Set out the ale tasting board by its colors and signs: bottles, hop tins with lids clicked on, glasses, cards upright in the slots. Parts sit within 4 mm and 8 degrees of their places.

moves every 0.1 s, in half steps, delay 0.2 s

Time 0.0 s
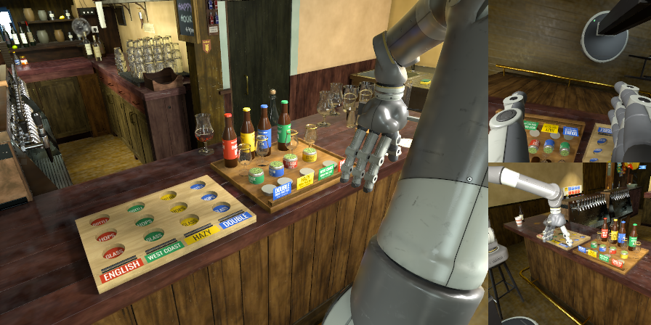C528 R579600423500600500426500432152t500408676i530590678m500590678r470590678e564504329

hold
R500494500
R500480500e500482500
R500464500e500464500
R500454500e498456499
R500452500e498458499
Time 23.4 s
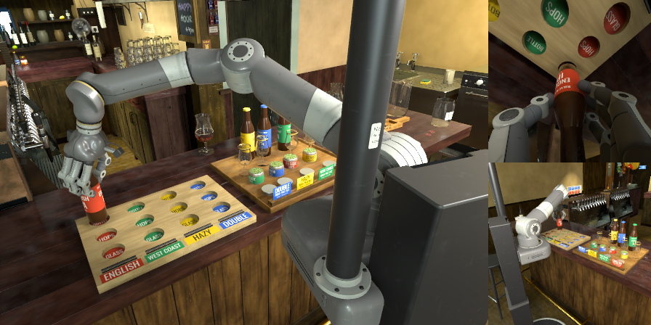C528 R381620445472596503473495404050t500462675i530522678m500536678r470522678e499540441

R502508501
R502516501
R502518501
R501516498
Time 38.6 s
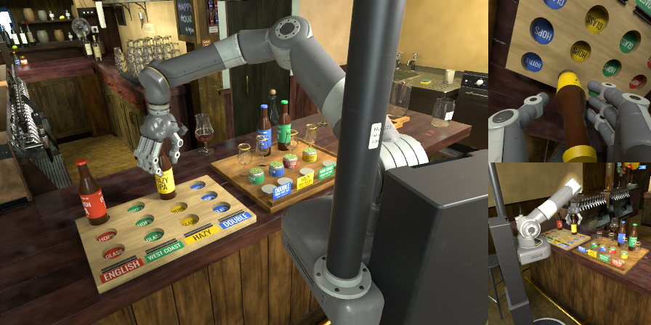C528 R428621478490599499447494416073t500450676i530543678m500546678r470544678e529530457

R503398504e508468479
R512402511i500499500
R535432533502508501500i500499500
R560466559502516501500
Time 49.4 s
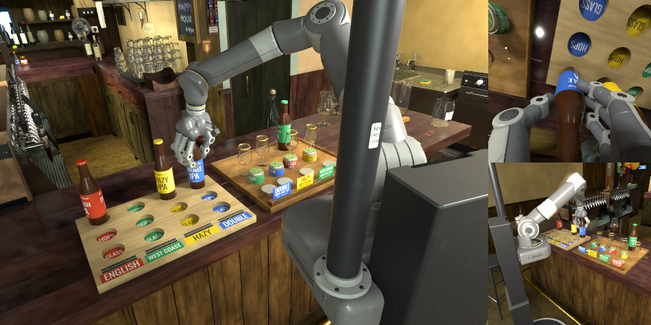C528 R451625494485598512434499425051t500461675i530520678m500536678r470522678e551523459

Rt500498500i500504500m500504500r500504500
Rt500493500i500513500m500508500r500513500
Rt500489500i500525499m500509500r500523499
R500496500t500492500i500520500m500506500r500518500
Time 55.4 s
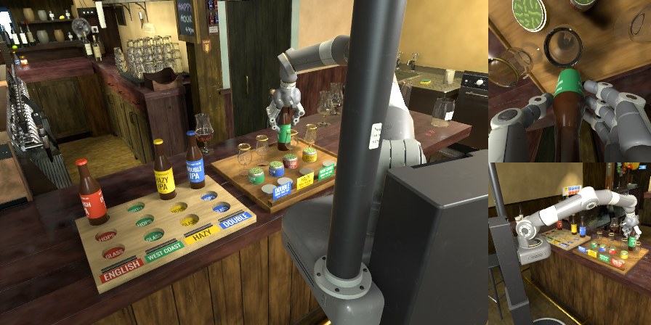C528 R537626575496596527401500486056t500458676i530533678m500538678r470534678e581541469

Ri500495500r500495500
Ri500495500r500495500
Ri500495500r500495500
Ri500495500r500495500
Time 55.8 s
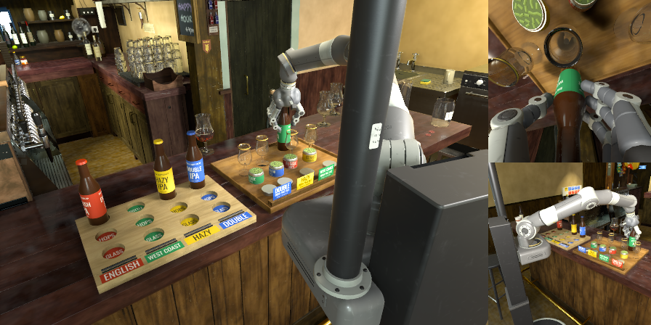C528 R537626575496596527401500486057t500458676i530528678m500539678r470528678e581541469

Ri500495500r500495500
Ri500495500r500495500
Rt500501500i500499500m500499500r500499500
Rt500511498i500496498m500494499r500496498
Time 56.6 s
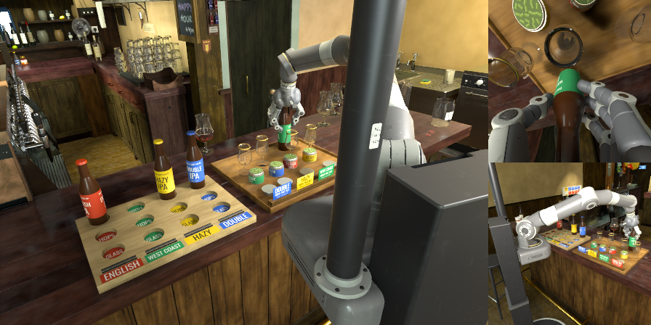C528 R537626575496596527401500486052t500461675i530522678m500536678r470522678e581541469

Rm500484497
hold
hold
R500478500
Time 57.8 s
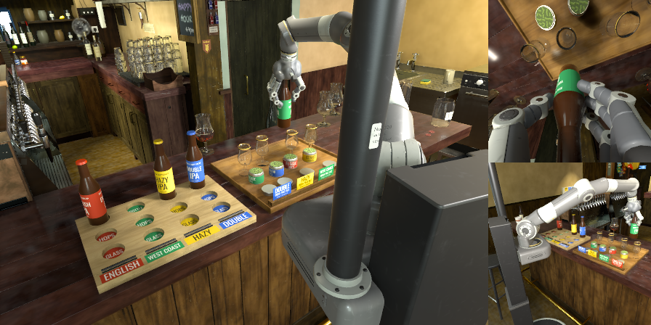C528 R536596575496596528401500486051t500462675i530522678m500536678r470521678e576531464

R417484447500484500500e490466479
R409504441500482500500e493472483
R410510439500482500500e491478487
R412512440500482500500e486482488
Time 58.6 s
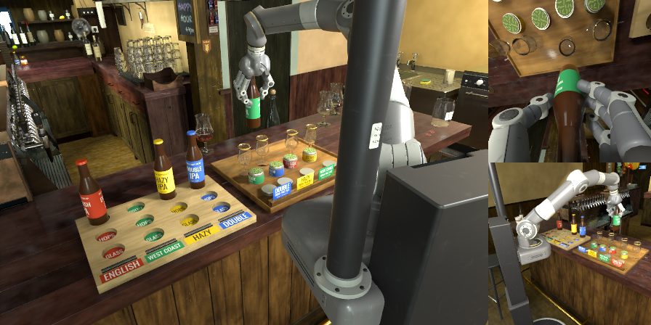C528 R501590552490596526407501463051t500462675i530522678m500536678r470521678e570519457

R410510439500482500500
R409510441500482500500e470504503
R409510441499482502500
R411512441499482502500
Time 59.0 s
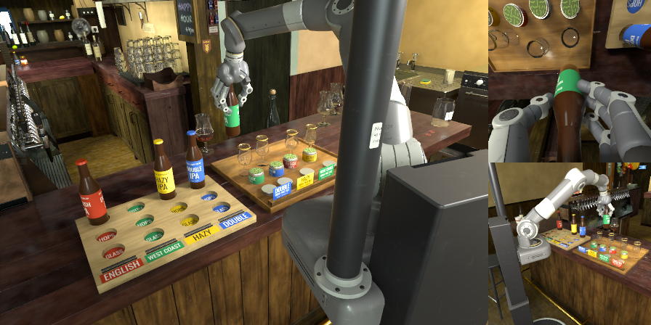C528 R483592540487596525412501452051t500462675i530522678m500536678r470521678e564517456

R411510441499482502500
R409510441500482500500
R409510441500482500500e452512502
R411510441500482500500e452516502
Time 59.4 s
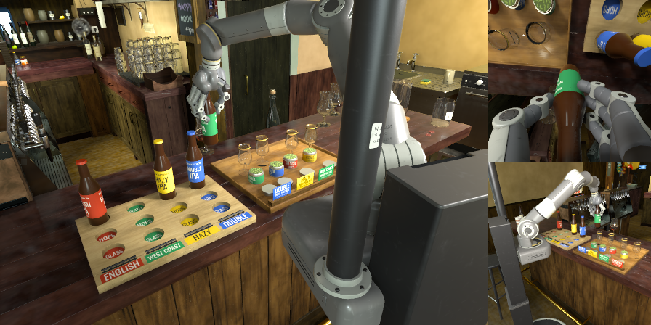C528 R460595525483596522421500439051t500462675i530522678m500536678r470521678e555518456

R411510441499484502500e446516500
R410510439499484502500e444518496
R410510439502482501500e442520495
R413510438502482501500
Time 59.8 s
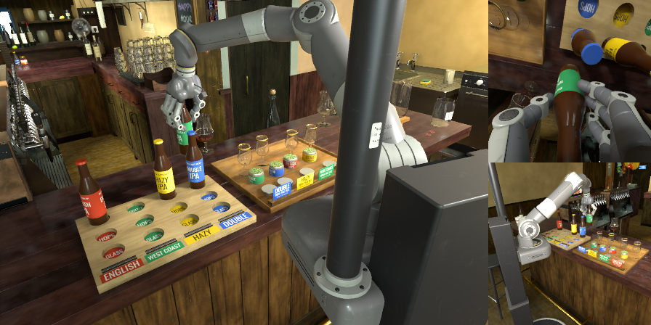C528 R439598512481596519429500429051t500462675i530522678m500536678r470521678e543522456

R416508435499482502500
R426510424499480502500m500484496r500487496
R435510416500480500500
R449508407500482500500
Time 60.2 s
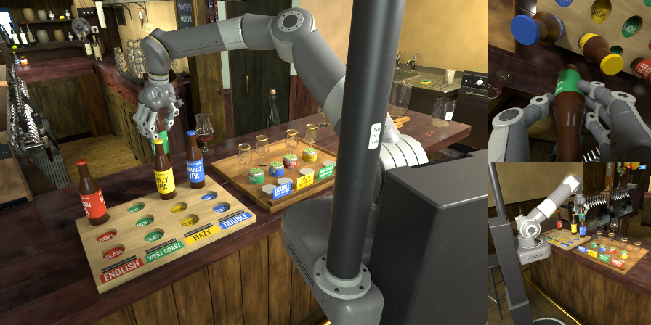C528 R420601497478596516440500420051t500462675i530522678m500536678r470521678e530526454

R461508400501482503500e486492488
R469512397501482503500e491494491
R477522403500482500500
R483548427500486500500
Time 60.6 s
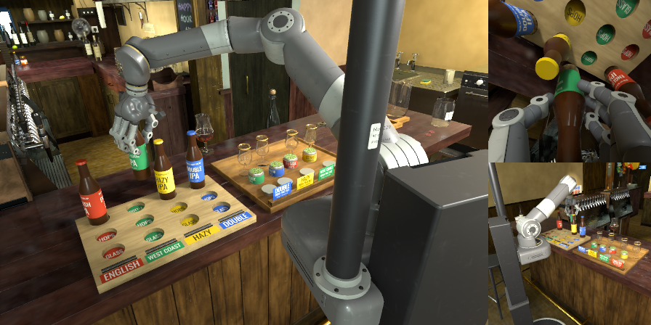C528 R409604476476596513453500412051t500462675i530522678m500536678r470521678e523526451

R488568453
R497564480497498501500
R502546496
R504522502
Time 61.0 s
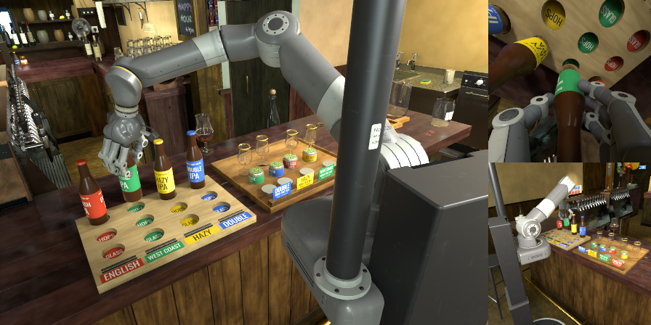C528 R405615461475596512460501408051t500462675i530522678m500536678r470521678e519527449

R500504500
R501498498
hold
hold
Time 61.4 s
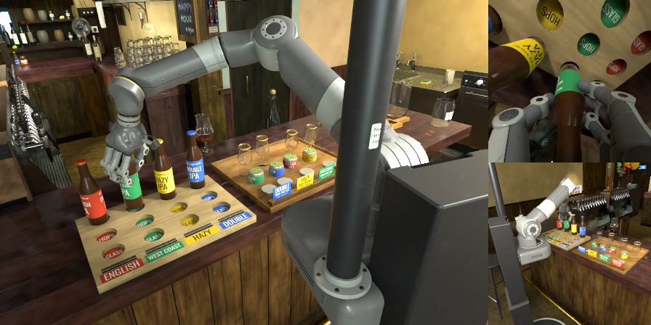C528 R405620461474596511460500408051t500462675i530522678m500536678r470521678e519530451

hold
hold
R501500503499500497500
R501502503497500496500
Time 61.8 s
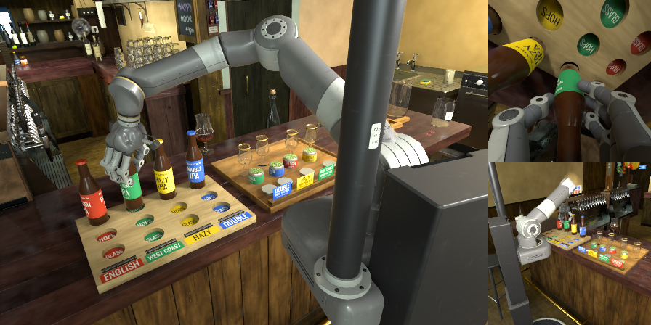C528 R405620461474596511460500408051t500462675i530522678m500536678r470521678e519530451

R501510503
R502516501498500499500
R500518500
R500516500e496512507
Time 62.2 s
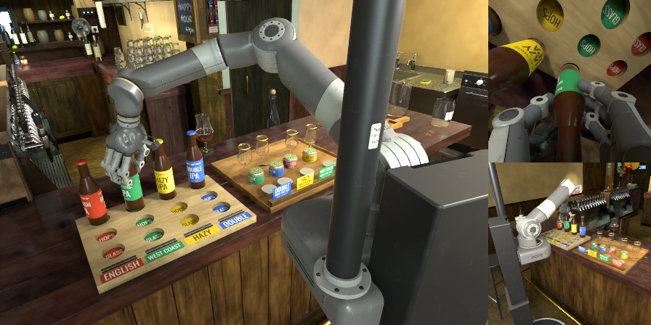C528 R405622462476597509460499408051t500462675i530522678m500536678r470521678e518531451

R501510498e499510506
hold
hold
hold
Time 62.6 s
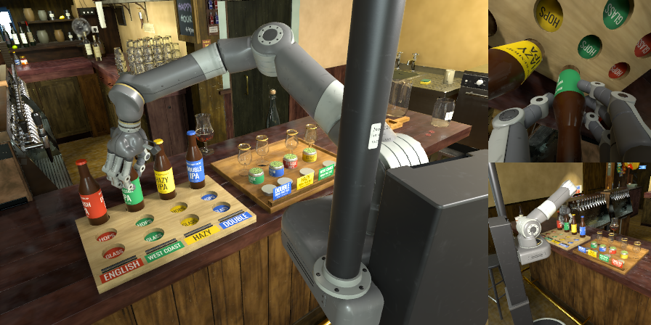C528 R405625462476597509460499408051t500462675i530522678m500536678r470521678e517533452

Rt500520495i500488496m500488497r500490497
Rt500507499i500496499m500496499r500497499
Rt500499500i500501500m500501500r500501500
Rt500498500i500502500m500502500r500502500
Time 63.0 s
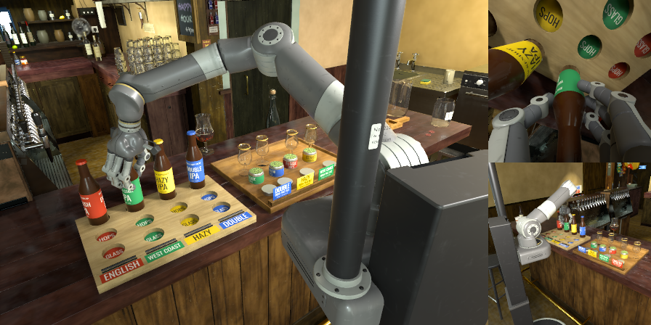C528 R405625462476597509460499408051t500461675i530522678m500536678r470522678e517533452

Rt500497500i500503500m500503500r500503500
Rt500496500i500504500m500504500r500504500
Rt500489500i500515500m500511500r500516500
R502494501t500492500i500519499m500509500r500520499
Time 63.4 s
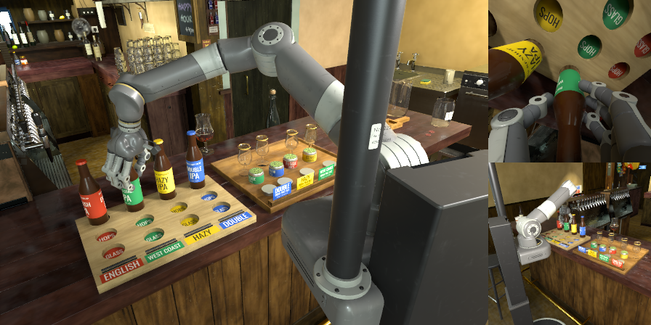C528 R405625462476597509460499408057t500458676i530525679m500539678r470524678e517533452

R500478500t500496500i500521499m500506500r500522499
R500458500t500501500i500510499m500499500r500510500
R503430499i500503500m500497500r500503500
R511412496t500502500r500498500
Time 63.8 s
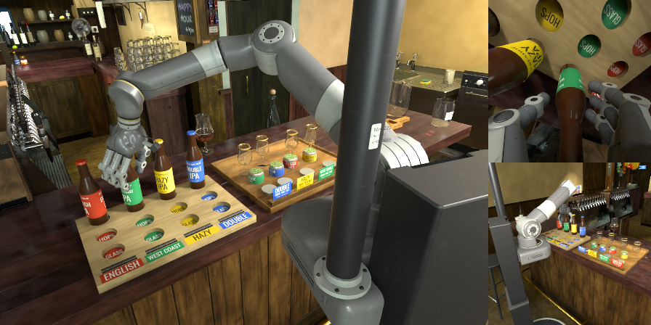C528 R405622462476597509460499408073t500451676i530544678m500548678r470545678e518532452

R541428481499502497500
R574458465498504495500e559448494
R594484460496506494500e571450498
R603500465497506492500e574454495
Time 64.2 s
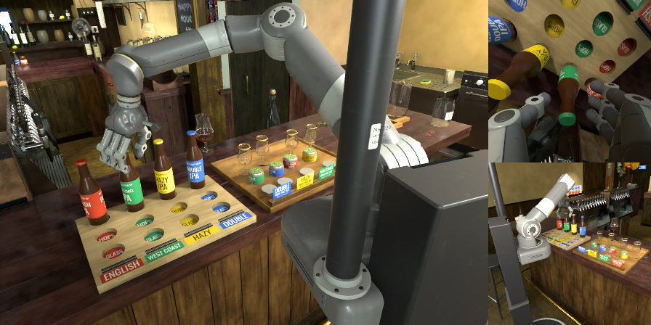C528 R411606459477597509459499409069t500453676i530545678m500545678r470545678e523523448

R606512482497506492500e573464497
R605518501496506491500e573474501
R600524528495508493500
R592530549495508493500
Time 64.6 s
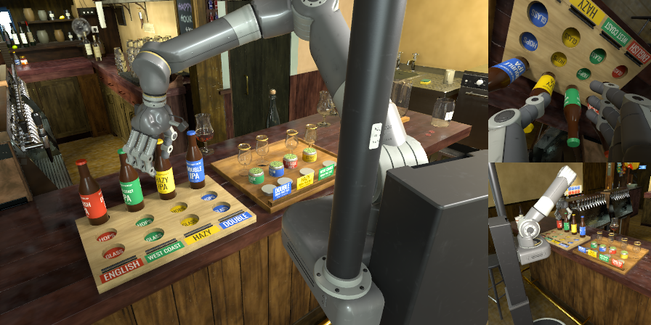C528 R434606453482598509455500411069t500453676i530545678m500545678r470545678e539513447

R586534561495506493500
R581534566495504493500
R581534566496506491500e549514518
R581534566497506492500
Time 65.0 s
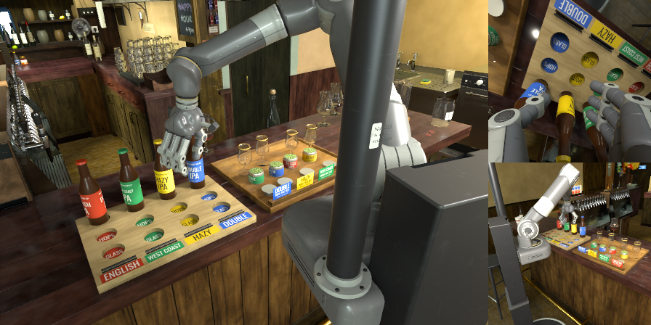C528 R454613464487599506450499413069t500453676i530545678m500545678r470545678e554510449

R580534567496506494500
R580532567496506494500
R580532567498506495500
R579532565498506495500e540518514
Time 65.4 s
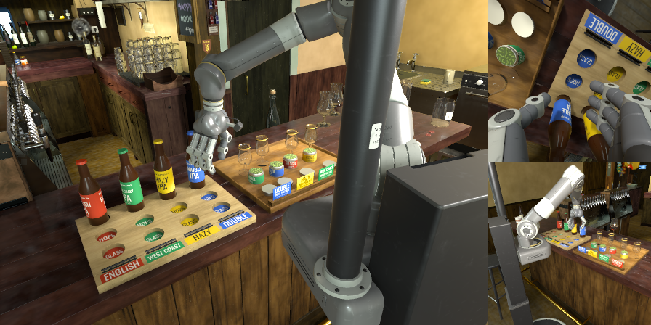C528 R472620479492600504447499415069t500453676i530545678m500545678r470545678e565513452

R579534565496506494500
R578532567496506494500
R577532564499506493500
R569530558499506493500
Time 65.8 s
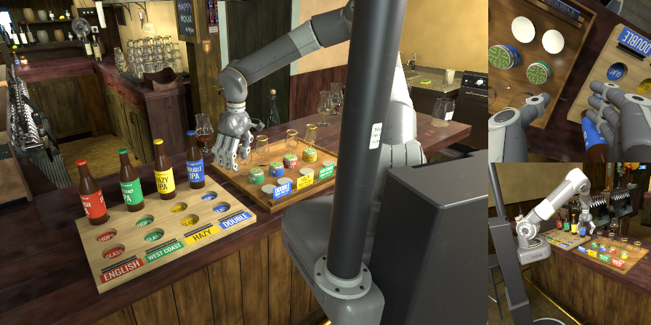C528 R490628494496600501443499418069t500453676i530545678m500545678r470545678e574517455

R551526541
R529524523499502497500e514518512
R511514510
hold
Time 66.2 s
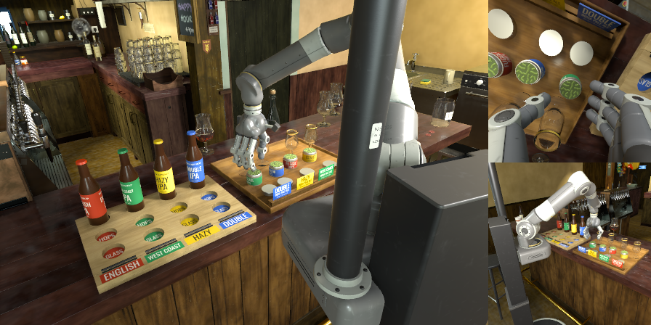C528 R503634505500600500440500420069t500453676i530545678m500545678r470545678e579521458

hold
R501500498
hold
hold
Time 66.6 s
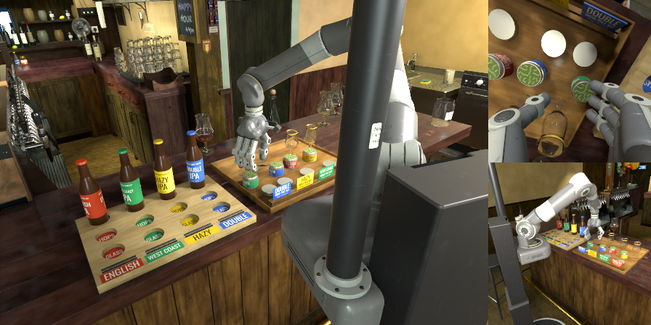C528 R504635506500600500440500420069t500453676i530545678m500545678r470545678e579523459

hold
R493496492
R488492483
R480492472
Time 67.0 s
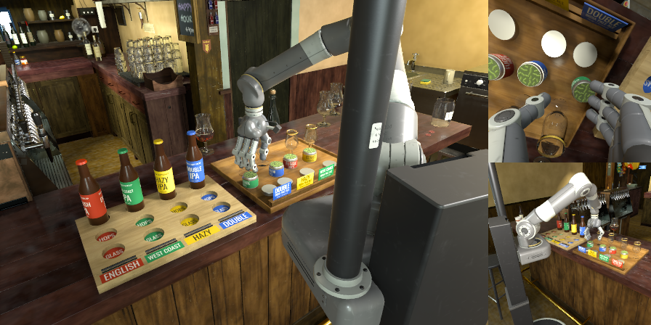C528 R504635505500600500440500420069t500453676i530545678m500545678r470545678e579523459

R476494468
R482502478
R492510489
hold
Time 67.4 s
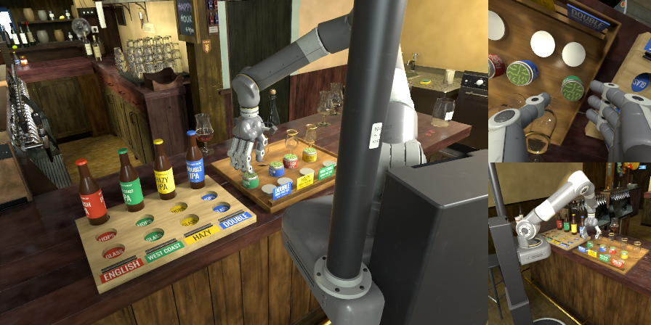C528 R500634499500600500440500420069t500453676i530545678m500545678r470545678e578521458

R501502498
hold
hold
hold
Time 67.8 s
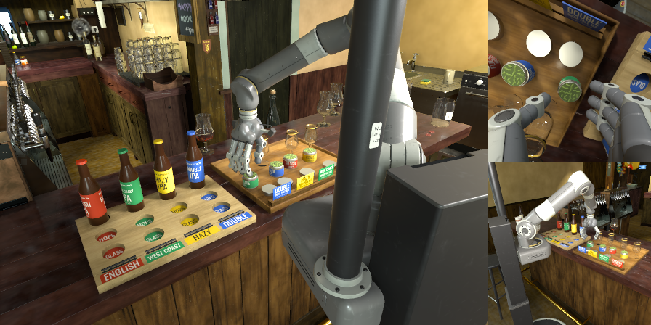C528 R499635499500600500440500420069t500453676i530545678m500545678r470545678e577521458

R500514500
R498528499
R496542498
R497548496t500504500i500497500m500496500r500497500
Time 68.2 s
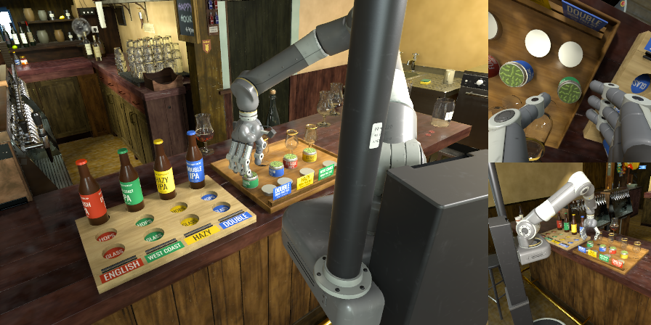C528 R499637498500600500440500420069t500453676i530545678m500545678r470545678e577521458

R499542497t500505500m500497500
R502528501t500503500m500497500
R500514500t500507499i500496499m500496499r500496500
Rt500501500i500499500m500499500r500499500
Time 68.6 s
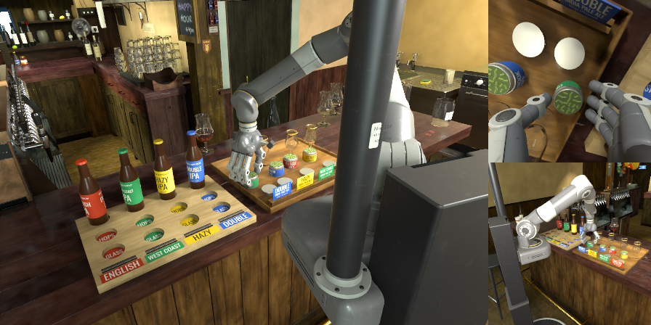C528 R499647498500600500440500420063t500456676i530543678m500542678r470543678e575526462

R501500498
Rt500498500
Rt500504500i500496500m500496500r500496500
Ri500495500m500495500r500495500
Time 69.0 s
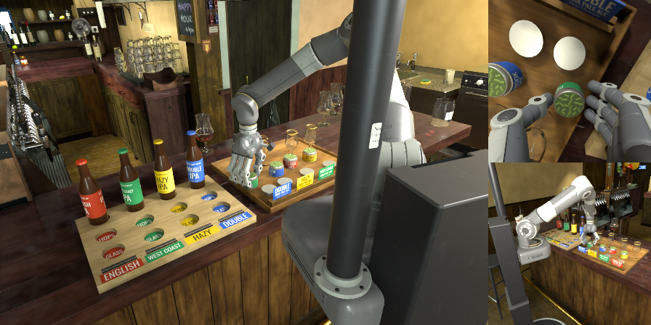C528 R499648498500600500440500420060t500458676i530541678m500541678r470541678e575527462

Ri500495500m500495500
Rt500505500i500495500m500495500r500495500
Rt500499500i500495500m500500499r500495500
Ri500495500r500495500
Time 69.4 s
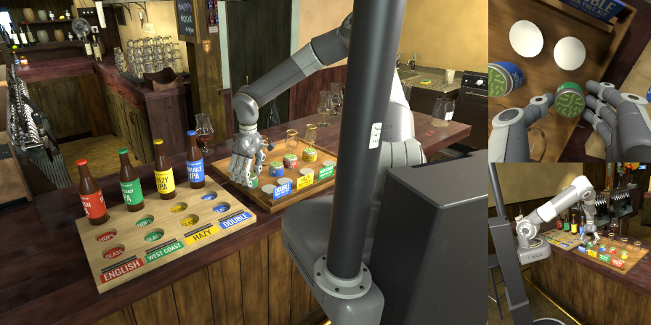C528 R499648498500600500440500420054t500461676i530537678m500538678r470537678e575527462

Ri500495500r500495500
Ri500495500r500495500
Ri500495500r500495500
Ri500495500m500500501r500495500
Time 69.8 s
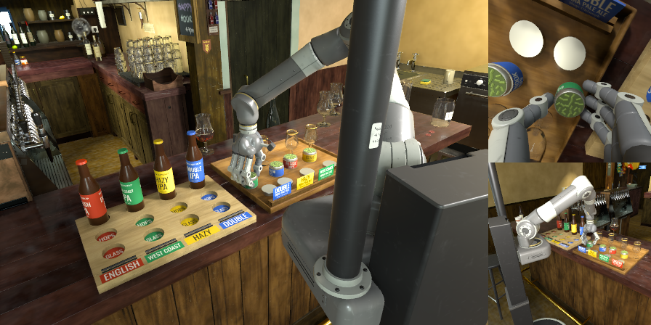C528 R499648498500600500440500420056t500460676i530531678m500539678r470531678e575527462

Ri500495500r500495500
Ri500495500r500496500
Ri500495500r500495500
Ri500495500r500495500
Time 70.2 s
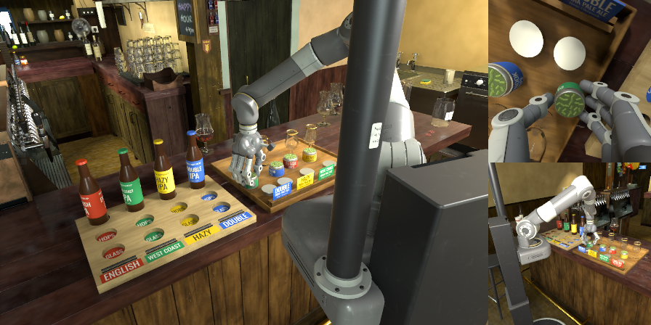C528 R499648498500600500440500420056t500459676i530525678m500539678r470525678e575527462

Ri500495500r500501500
Ri500495500
Ri500495500
Ri500494500
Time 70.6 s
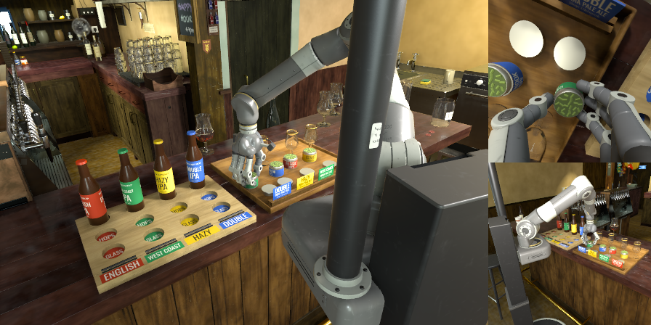C528 R499648498500600500440500420057t500459676i530520678m500539678r470524678e575527462

Ri500494500
Ri500493499
Ri500492499
Rt500501500i500492499
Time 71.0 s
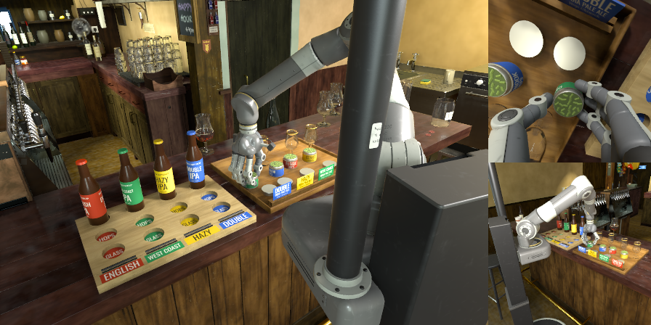C528 R499648498500600500440500420057t500458676i530517679m500539678r470525678e575527462

Rt500501500i500492499
Rt500501500i500495499m500499500
Rt500511498i500492497m500494499r500495499
Rt500522495i500487494m500489498r500490497
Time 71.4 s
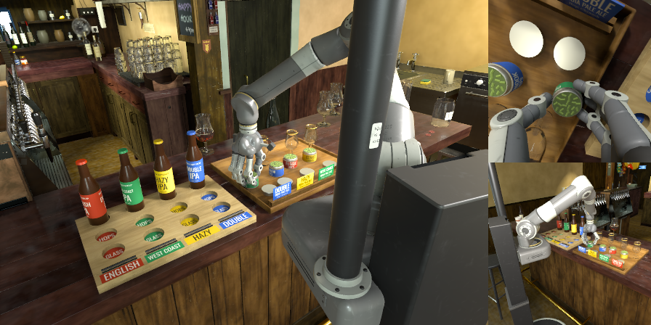C528 R499648498500600500440500420059t500456676i530514680m500539678r470525678e575527462

Rt500530491i500483492m500485496r500486495
Rt500528492r500489496
Rt500528492i500480492m500487497r500489497
hold
